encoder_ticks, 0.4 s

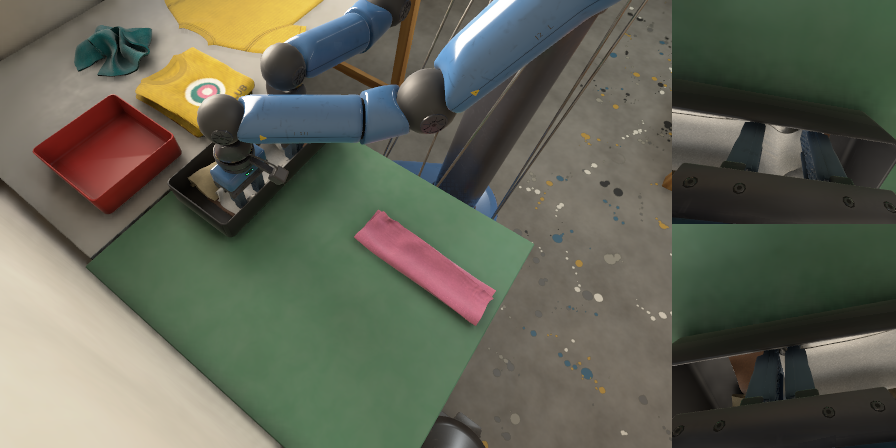R joints -27 10 94 0 -104 89, 451 -25 829, 0 1 -100, 88 47 1, 10. L joints -19 29 67 0 -95 -43, 576 44 828, 0 0 -100, 88 47 0, 39. Torso joints 696. Base. Camera 600 497 1503, -21 -42 -88, -91 42 1
1741,2161,3122,2050,866,3058,10,1831,2374,2806,2048,963,1559,39,696,0,0,2048

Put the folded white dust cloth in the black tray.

1742,2150,3130,2051,865,3061,8,1834,2372,2806,2053,967,1563,39,696,0,0,2048
